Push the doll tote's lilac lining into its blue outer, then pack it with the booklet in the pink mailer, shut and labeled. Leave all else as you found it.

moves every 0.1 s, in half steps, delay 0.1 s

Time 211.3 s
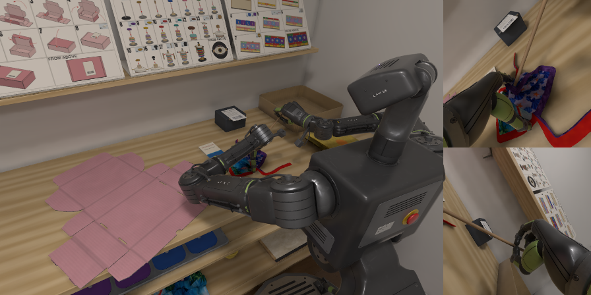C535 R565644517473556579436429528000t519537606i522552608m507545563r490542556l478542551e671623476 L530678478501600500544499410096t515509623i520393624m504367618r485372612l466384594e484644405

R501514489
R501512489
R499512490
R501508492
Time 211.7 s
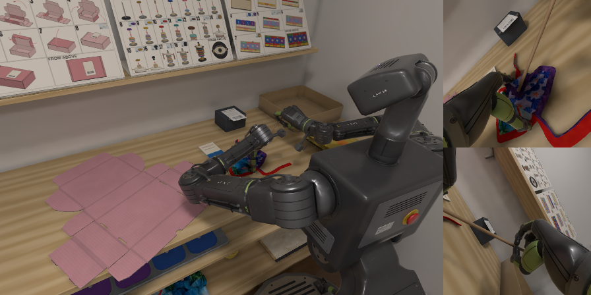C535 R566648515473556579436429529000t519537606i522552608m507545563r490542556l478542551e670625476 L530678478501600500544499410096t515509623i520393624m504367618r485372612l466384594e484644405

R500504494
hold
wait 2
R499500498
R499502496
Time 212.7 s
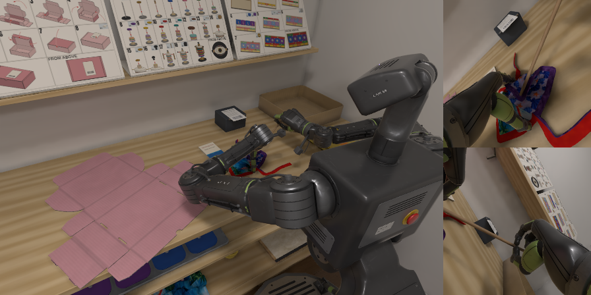C535 R565651513473556579436429529000t519537606i522552608m507545563r490542556l478542551e670627475 L530678478501600500544499410096t515509623i520393624m504367618r485372612l466384594e484644405

R499510496e496502501
R499510496e496502501
R499506496e498500501
R500504497
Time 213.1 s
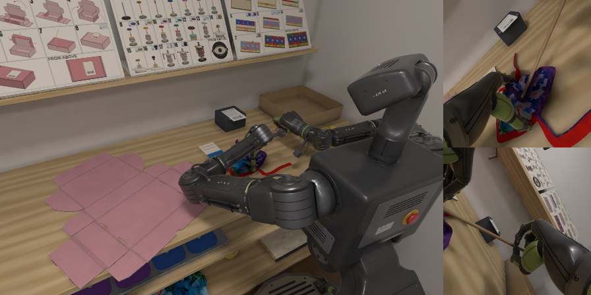C535 R565654513473556579436429528000t519537606i522552608m507545563r490542556l478542551e669628475 L530678478501600500544499410096t515509623i520393624m504367618r485372612l466384594e484644405

hold
hold
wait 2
R500502497500502500500
R499504496
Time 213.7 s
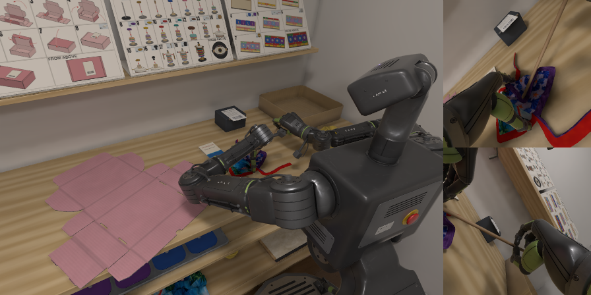C535 R565654513473556579436429529000t519537606i522552608m507545563r490542556l478542551e669629475 L530678478501600500544499410096t515509623i520393624m504367618r485372612l466384594e484644405

R500506494500504500500
R499508493500504500500
R498508491500504500500
R496506493
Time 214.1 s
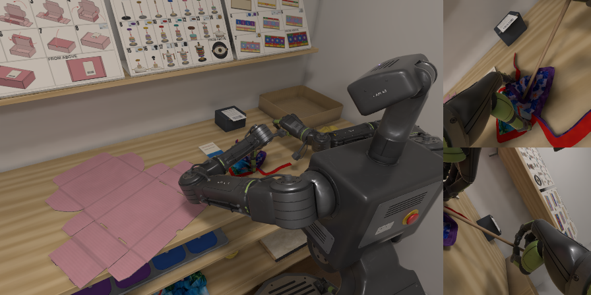C535 R565656512475556579437429530000t519537606i522552608m507545563r490542556l478542551e668630476 L530678478501600500544499410096t515509623i520393624m504367618r485372612l466384594e484644405

R494504492498502501500
R492502494
R491502492500502503500
R491502492500502503500
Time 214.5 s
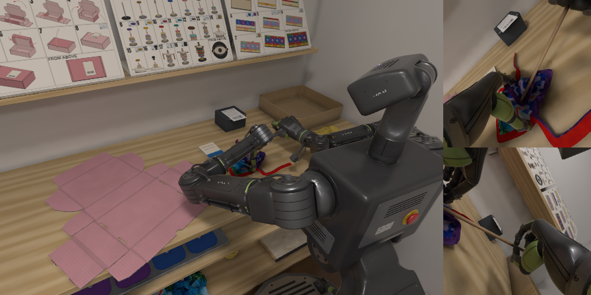C535 R564657510476556579437429532000t519537606i522552608m507545563r490542556l478542551e666631476 L530678478501600500544499410096t515509623i520393624m504367618r485372612l466384594e484644405

R492502494498502501500
R495500494498500501500
R496500495498500501500
hold
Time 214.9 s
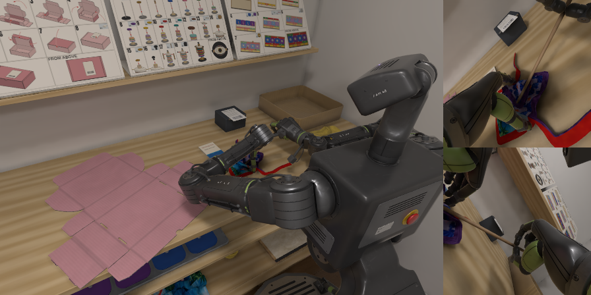C535 R562658509476557579439428533000t519537606i522552608m507545563r490542556l478542551e664633476 L530678478501600500544499410096t515509623i520393624m504367618r485372612l466384594e484644405

Rt503508496i499492494
hold
hold
hold
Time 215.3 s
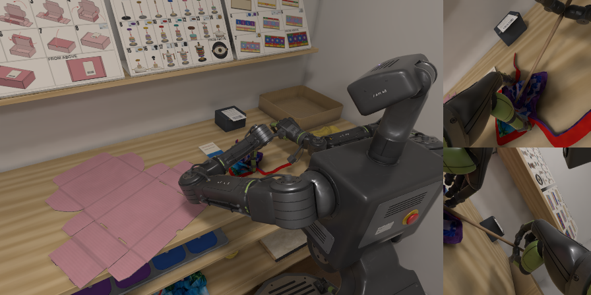C535 R562658509476557579439428534000t519537607i521552608m507545563r490542556l478542551e663633476 L530678478501600500544499410096t515509623i520393624m504367618r485372612l466384594e484644405

hold
hold
R499496498
R497494497503498500500
R496492498504496499500
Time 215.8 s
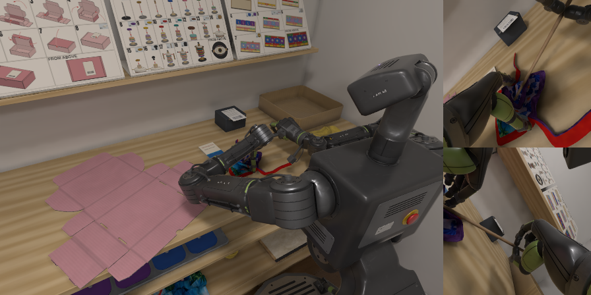C535 R562658509475556579439428533000t519537607i521552608m507545563r490542556l478542551e663633476 L530678478501600500544499410096t515509623i520393624m504367618r485372612l466384594e484644405

R494492500506494498500
R492490499507494496500
R490488498507494496500
R490488498506494498500
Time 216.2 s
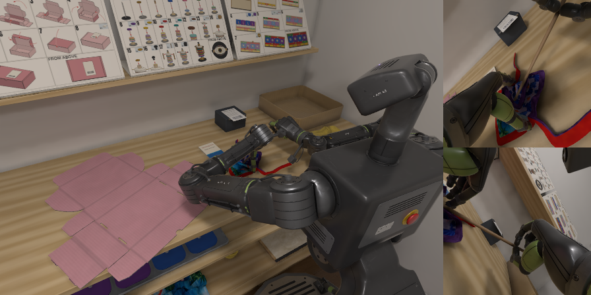C535 R560656509473553580436428527000t519537607i521552608m507545563r490542556l478542551e663632477 L530678478501600500544499410096t515509623i520393624m504367618r485372612l466384594e484644405

R492490496506494498500
R493490498506494498500
R493490498507494496500
R492488499507494496500
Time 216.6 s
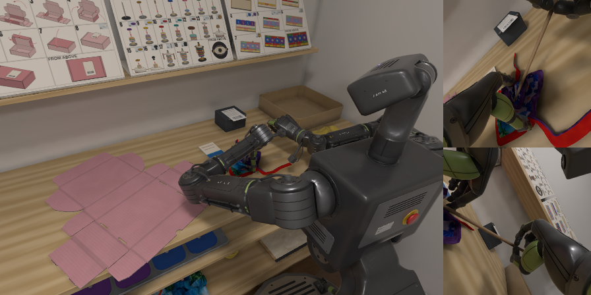C535 R558654509471551581434428521000t519537607i521552608m507545563r490542556l478542551e663631477 L530678478501600500544499410096t515509623i520393624m504367618r485372612l466384594e484644405

R490488498507494499500
R490490498507494499500
R493490498506494498500e500488503
R493488498507492496500
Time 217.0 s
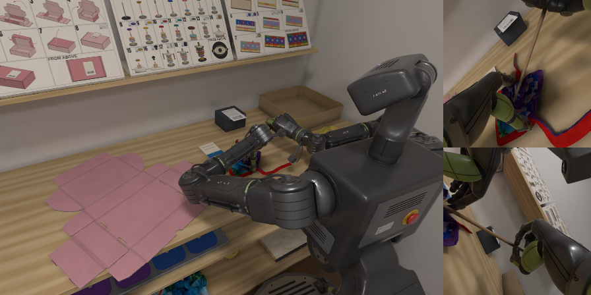C535 R556652509468547583432428514000t519537607i521552608m507545563r490542556l478542551e663631477 L530678478501600500544499410096t515509623i520393624m504367618r485372612l466384594e484644405

R492488499507494496500
R492490499506494498500
R490490498506494498500
R493490498506494498500
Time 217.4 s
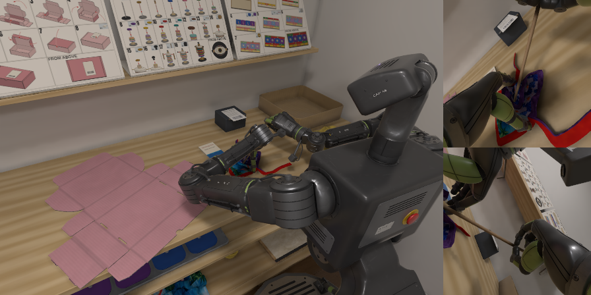C535 R554650509465543583429429507000t519537607i521552608m507545563r490542556l478542551e663628478 L530678478501600500544499410096t515509623i520393624m504367618r485372612l466384594e484644405

R493488498507492496500
R494488500507494496500
R492490499507494499500
R490490498507494499500
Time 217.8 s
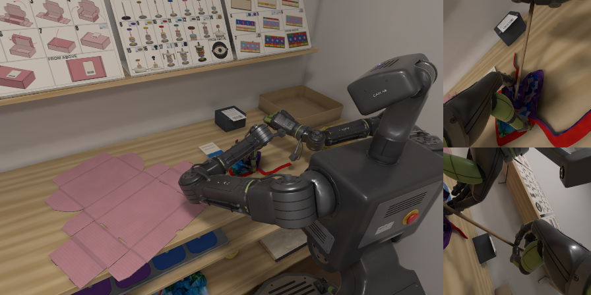C535 R552647509461539584428431499000t519537607i521552608m507545563r490542556l478542551e663627478 L530678478501600500544499410096t515509623i520393624m504367618r485372612l466384594e484644405

R490490498506494498500
R492488499507494496500
R493488498507494496500
R493490498506494498500
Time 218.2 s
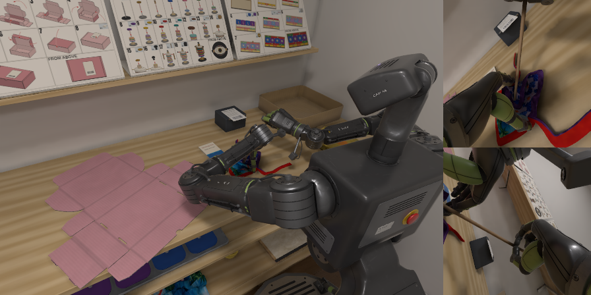C535 R550646509459536584427432493000t519537607i521552608m507545563r490542556l478542551e663626478 L530678478501600500544499410096t515509623i520393624m504367618r485372612l466384594e484644405

R493492498504494499500
R495494497504496499500
R496498495
R496502493
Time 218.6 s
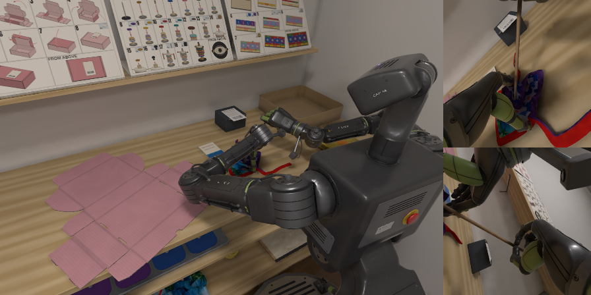C535 R549644509456534583426433488000t519537607i521552608m507545563r490542556l478542551e663626478 L530678478501600500544499410096t515509623i520393624m504367618r485372612l466384594e484644405

R498504491
R499506493
R499506493
R499504493
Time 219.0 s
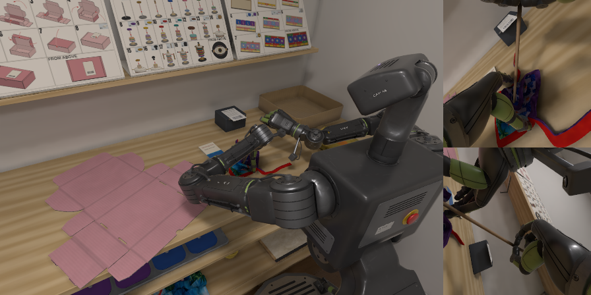C535 R548646508456534583426433488000t519537607i521552608m507545563r490542556l478542551e662626478 L530678478501600500544499410096t515509623i520393624m504367618r485372612l466384594e484644405

R499504493
R498504494e497496503
hold
hold
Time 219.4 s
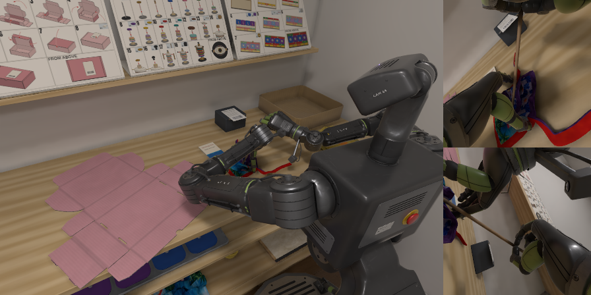C535 R548647507456534583426433488000t520536607i521552608m507545563r490542556l478542551e661627478 L530678478501600500544499410096t515509623i520393624m504367618r485372612l466384594e484644405

hold
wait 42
R500500497
R500502497498500501500
R500504497496502501500
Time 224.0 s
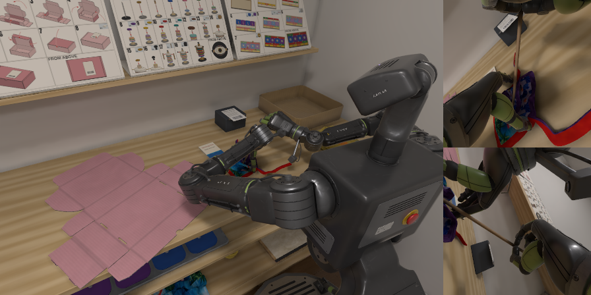C535 R548647506456534583427433489000t520536607i521552608m507545563r490542556l478542551e661627478 L530678478501600500544499410096t515509623i520393624m504367618r485372612l466384594e484644405

R500506497496502501500
R499506496494502502500
R500506497494504502500
R500506497494504502500
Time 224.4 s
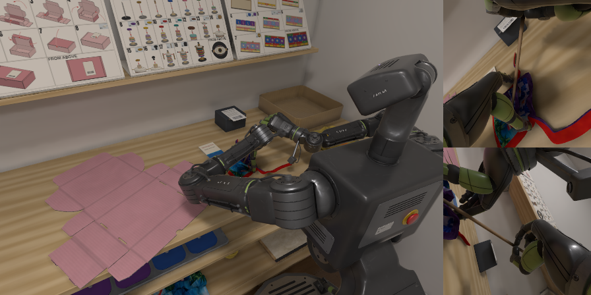C535 R548649506457537583427432493000t520536607i521552608m507545563r490542556l478542551e661628478 L530678478501600500544499410096t515509623i520393624m504367618r485372612l466384594e484644405

R499508496493502504500
R499508496491502502500
R500508497493504501500
R500508497494504502500
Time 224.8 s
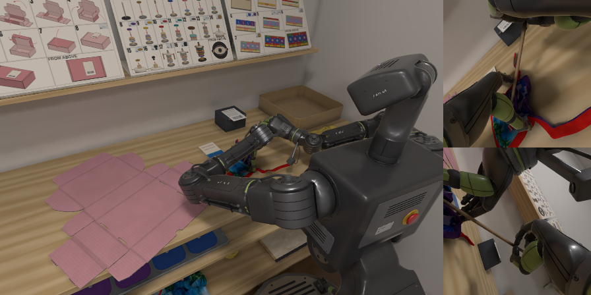C535 R548651506458541581428430498000t519537607i521552608m507545563r490542556l478542551e660629478 L530678478501600500544499410096t515509623i520393624m504367618r485372612l466384594e484644405

R500508497494502502500
R500506497494502502500
R500506497494504502500
R500506497496502501500
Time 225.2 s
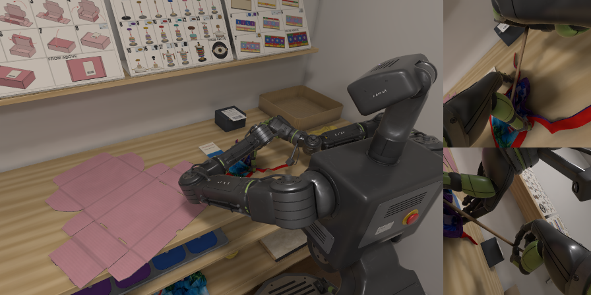C535 R548653505459544580430429503000t519537607i521552608m507545563r490542556l478542551e659631478 L530678478501600500544499410096t515509623i520393624m504367618r485372612l466384594e484644405

R499502498497500500500
R499500498
hold
hold
hold
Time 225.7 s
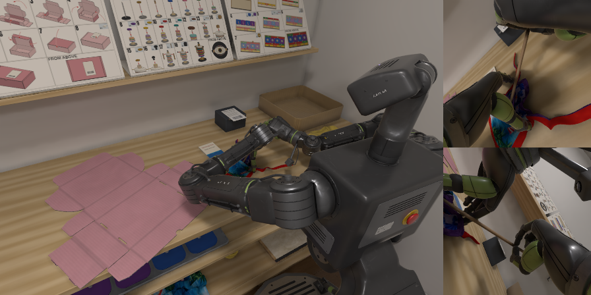C535 R548654505460545579430429505000t520536607i521552608m507545563r490542556l478542551e659631478 L530678478501600500544499410096t515509623i520393624m504367618r485372612l466384594e484644405

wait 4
R500500497498502501500
R500502497496504501500
R499504496494504500500
R498506494492506499500
R498508491490506501500
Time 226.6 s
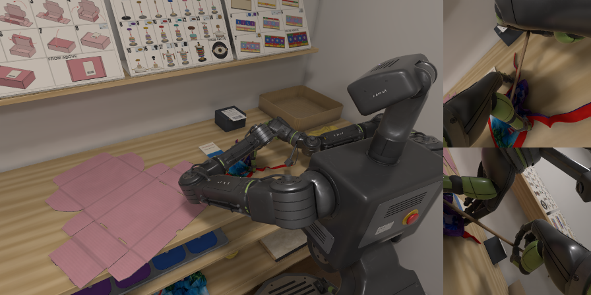C535 R548655505462548579430429510000t519537607i521552608m507545563r490542556l478542551e657632478 L530678478501600500544499410096t515509623i520393624m504367618r485372612l466384594e484644405

R498508491490506501500
R498510494490508501500
R498510494490508501500e484500503
R498510491490508501500
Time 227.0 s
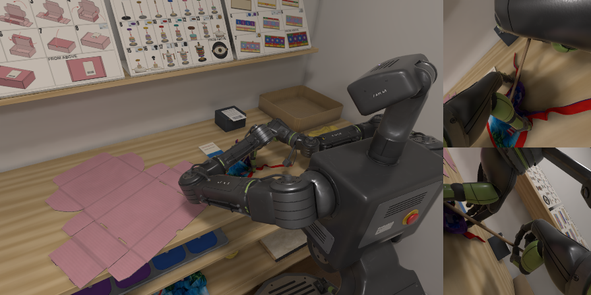C535 R548657504465554577431430518000t519537607i521552608m507545563r490542556l478542551e656633478 L530678478501600500544499410096t515509623i520393624m504367618r485372612l466384594e484644405

R497508490490506501500
R497508490492506499500
R495508488493506501500
R495508488493506501500
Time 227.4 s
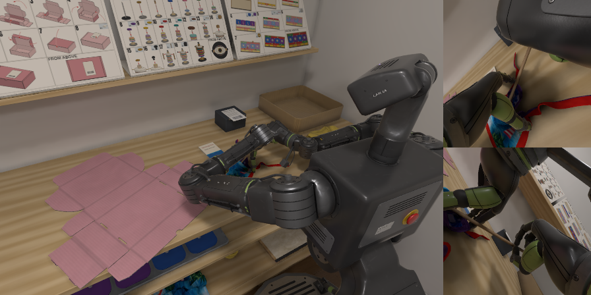C535 R548660502469559574433431527000t519537607i521552608m507545563r490542556l478542551e652634478 L530678478500600500544499410096t514508623i520394624m504367618r485372612l466384594e484644405

R497506490493506501500
R496504493496506501500
R498502494497504500500
hold
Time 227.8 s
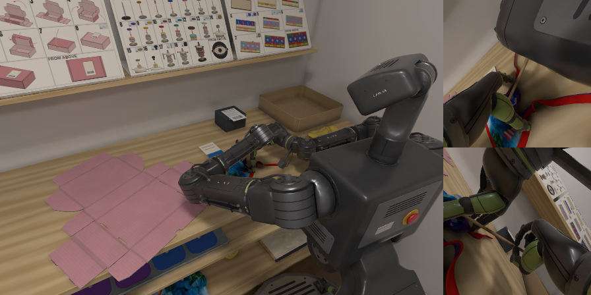C535 R547662500472562573435432533000t519537607i521552608m507545563r490542556l478542551e650635478 L530678478501600500544499410096t514508623i520394624m504367618r485372612l466384594e484644405

hold
hold
hold
hold
hold
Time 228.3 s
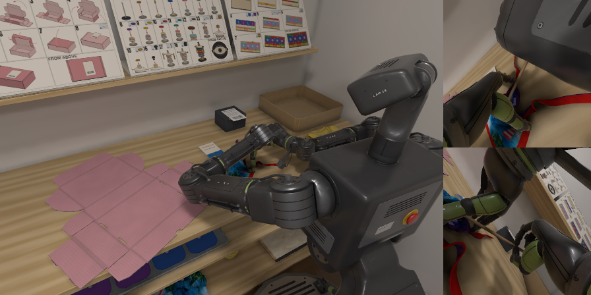C535 R547662500472563573434432534000t519537607i521552608m507545563r490542556l478542551e650636478 L530678478501600500544499410096t514508623i520394624m504367618r485372612l466384594e484644405

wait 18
R500500497498500501500
R497500497
R495502494498502501500
R491504492496504501500
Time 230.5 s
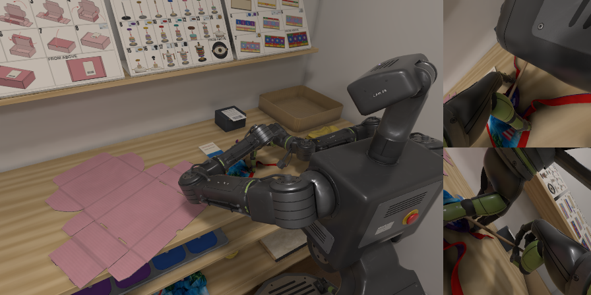C535 R547662500472563572435432534000t519537607i521552608m507545563r490542556l478542551e650636478 L530678478501600500544499410096t514508623i520394624m504367618r485372612l466384594e484644405

R491506492496504501500
R491506492496502501500
R491504489496502501500
R489504491496504501500
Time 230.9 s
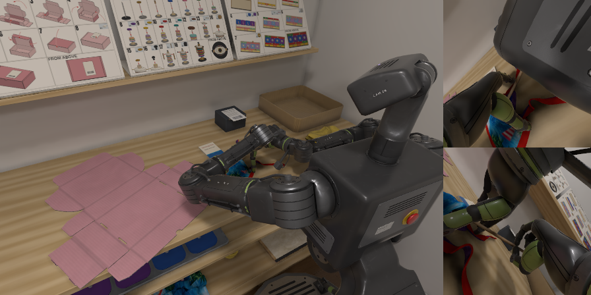C535 R545664499473565571436433538000t519537607i521552608m507545563r490542556l478542551e647638478 L530678478501600500544499410096t514508623i520394624m504367618r485372612l466384594e484644405

R491504492496504501500
R491504492496504501500
R491504492496504501500
R492504494496502501500
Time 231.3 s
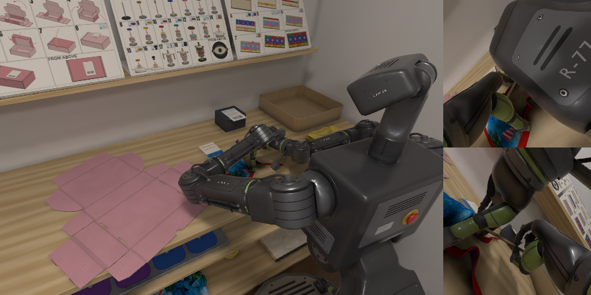C535 R543665497475568569438434542000t519537607i521552608m507545563r490542556l478542551e643639478 L530678478501600500544499410096t514508623i520394624m504367618r485372612l466384594e484644405

R495502494e490498501
R496502495498502501500e491496502
Re496500501
R502498499
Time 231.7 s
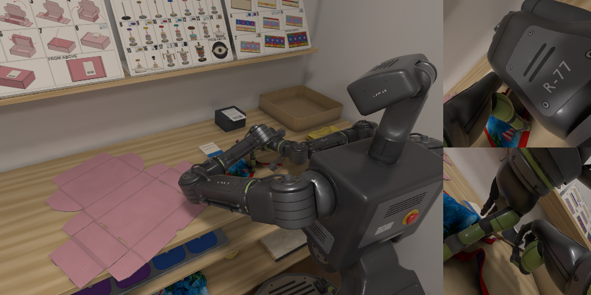C535 R541666496475569568439434545000t519537607i521552608m507545563r490542556l478542551e641640477 L530678478501600500544499410096t514508623i520394624m504367618r485372612l466384594e484644405

hold
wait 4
R501498502
hold
hold
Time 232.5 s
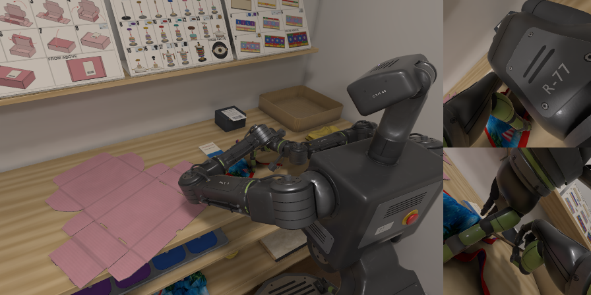C535 R541666496475569568439434545000t519537607i521552608m507545563r490542556l478542551e641640478 L530678478501600500544499410096t514508623i520394624m504367618r485372612l466384594e484644405

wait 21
R503498500502498499500
R507496505504498499500
R511492509507496499500
R512490514507494499500
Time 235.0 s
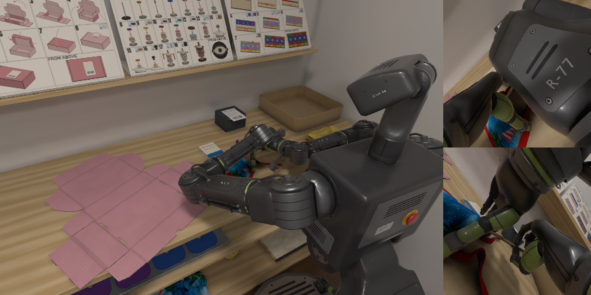C535 R542666497475568569439434543000t519537607i521552608m507545563r490542556l478542551e642639478 L530678478501600500544499410096t514508623i520394624m504367618r485372612l466384594e484644405

R513488515509494498500 L500502497498500501500
R514488517509494498500
R515490518509494498500
R515492518509492498500
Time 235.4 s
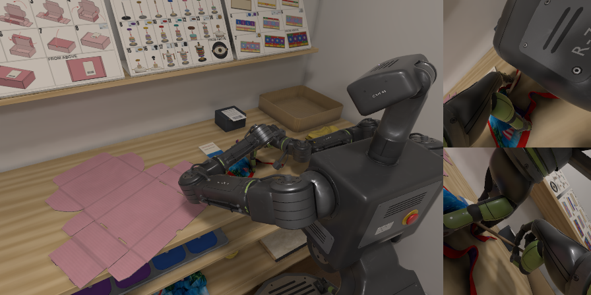C535 R545664500473564571436432536000t520537607i521552608m507545563r490542556l478542551e647637478 L530678478500600499544499410096t515508623i521393624m504367618r485372612l466384594e484644405

R514494520509492498500
R514496520509492498500
R515496521506494498500e524484501
R518494521504496499500e524482501
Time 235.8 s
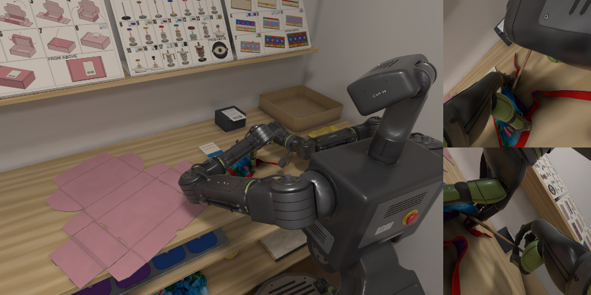C535 R547663505470560574433431528000t520536607i521552608m507545563r490542556l478542551e653635478 L530678478500600499544499410096t515508623i521393624m504367618r485372612l466384594e484644405

R521494522
R525498521503498500500
R526496522
R526496522502500499500
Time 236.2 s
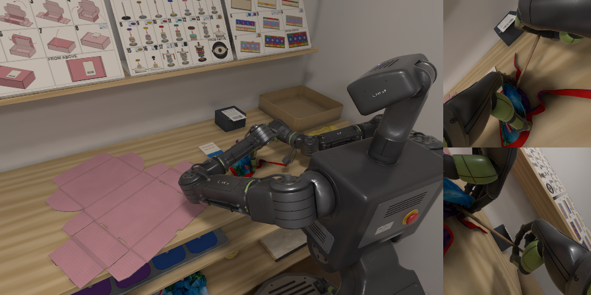C535 R552662510468558575432431525000t520536607i521552608m507545563r490542556l478542551e659633478 L530678478500600499544499410096t515508623i521393624m504367618r485372612l466384594e484644405

R524496522
R524496522
R526496522503500500500
R525496521e522490495
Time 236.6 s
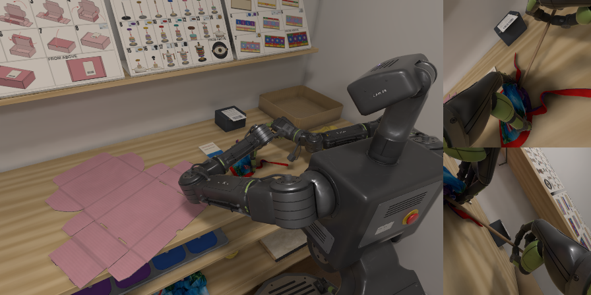C535 R558661516468558575432431524000t520536607i521552608m507545563r490542556l478542551e666631476 L530678478500600499544499410096t515508623i521393624m504367618r485372612l466384594e484644405

R524496522
R524496522502500499500
R525498521
R525496521
